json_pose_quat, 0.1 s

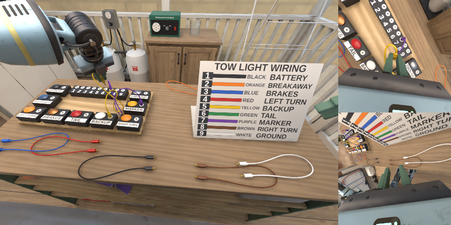R 424 -342 1119, 10 58 -81, 3 -82 -58, 26. L 633 324 1040, 33 26 -91, 71 -70 6, 11. Base. Head 5 47. Camera 177 7 1346, 68 6 -73, 8 -100 0
{"right": {"position": [0.424, -0.342, 1.119], "rotation": [0.302, -0.952, -0.001, -0.052], "gripper": 0.026}, "left": {"position": [0.633, 0.324, 1.040], "rotation": [0.056, -0.897, -0.385, -0.208], "gripper": 0.011}, "base": [0.000, 0.000, 0.000], "head": [0.083, 0.822]}

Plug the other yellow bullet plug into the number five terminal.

{"left": {"position": [0.676, 0.369, 1.024], "rotation": [0.098, -0.883, -0.359, -0.287], "gripper": 0.000}}
